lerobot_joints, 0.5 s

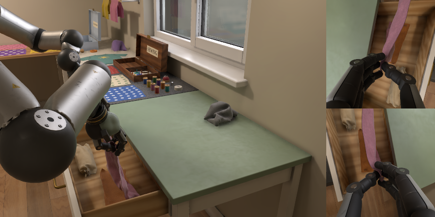R joints 39 55 -62 132 -63 -40 145, 418 -127 876, 35 33 -88, 94 -13 32, 0, tips 0 -9 146, 23 -3 145, 0 8 149, -23 -1 145. L joints 46 44 -67 128 -70 -43 156, 429 72 881, 34 -33 -88, -94 -13 -32, 0, tips 0 9 145, 23 0 145, 0 -8 149, -23 0 144. Torso joints 775. Base. Camera 235 -896 1327, 37 84 -39, 91 -41 -1
{"right_j1.pos": 38.8, "right_j2.pos": 55.2, "right_j3.pos": -61.8, "right_j4.pos": 131.7, "right_j5.pos": -62.7, "right_j6.pos": -39.8, "right_j7.pos": 145.2, "right_grip.pos": 0, "right_thumb_x.pos": 0.0, "right_thumb_y.pos": -8.8, "right_thumb_z.pos": 146.2, "right_index_x.pos": 23.0, "right_index_y.pos": -3.5, "right_index_z.pos": 144.9, "right_middle_x.pos": 0.0, "right_middle_y.pos": 8.4, "right_middle_z.pos": 148.8, "right_ring_x.pos": -23.0, "right_ring_y.pos": -1.4, "right_ring_z.pos": 145.0, "left_j1.pos": 46.4, "left_j2.pos": 44.0, "left_j3.pos": -67.4, "left_j4.pos": 127.9, "left_j5.pos": -70.4, "left_j6.pos": -43.0, "left_j7.pos": 155.9, "left_grip.pos": 0, "left_thumb_x.pos": 0.0, "left_thumb_y.pos": 8.9, "left_thumb_z.pos": 145.1, "left_index_x.pos": 23.0, "left_index_y.pos": 0.3, "left_index_z.pos": 144.8, "left_middle_x.pos": 0.0, "left_middle_y.pos": -7.6, "left_middle_z.pos": 149.1, "left_ring_x.pos": -23.0, "left_ring_y.pos": -0.3, "left_ring_z.pos": 144.4, "t1.pos": 774.7, "forward.pos": 0.0, "left.pos": 0.0, "turn_left.pos": 0.0}

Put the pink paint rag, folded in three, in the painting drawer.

{"right_j1.pos": 33.6, "right_j2.pos": 55.4, "right_j3.pos": -64.3, "right_j4.pos": 132.9, "right_j5.pos": -57.7, "right_j6.pos": -46.2, "right_j7.pos": 141.0, "right_grip.pos": 0, "right_thumb_x.pos": 0.0, "right_thumb_y.pos": 1.5, "right_thumb_z.pos": 141.8, "right_index_x.pos": 23.0, "right_index_y.pos": -3.8, "right_index_z.pos": 144.7, "right_middle_x.pos": 0.0, "right_middle_y.pos": -1.7, "right_middle_z.pos": 144.8, "right_ring_x.pos": -23.0, "right_ring_y.pos": -1.7, "right_ring_z.pos": 144.9, "left_j1.pos": 42.3, "left_j2.pos": 44.2, "left_j3.pos": -70.0, "left_j4.pos": 129.1, "left_j5.pos": -68.1, "left_j6.pos": -48.4, "left_j7.pos": 153.9, "left_grip.pos": 0, "left_thumb_x.pos": 0.0, "left_thumb_y.pos": 0.0, "left_thumb_z.pos": 141.1, "left_index_x.pos": 23.0, "left_index_y.pos": 0.8, "left_index_z.pos": 144.7, "left_middle_x.pos": 0.0, "left_middle_y.pos": 3.6, "left_middle_z.pos": 144.1, "left_ring_x.pos": -23.0, "left_ring_y.pos": -0.3, "left_ring_z.pos": 144.4, "t1.pos": 774.7, "forward.pos": -0.2, "left.pos": 0.0, "turn_left.pos": 0.0}
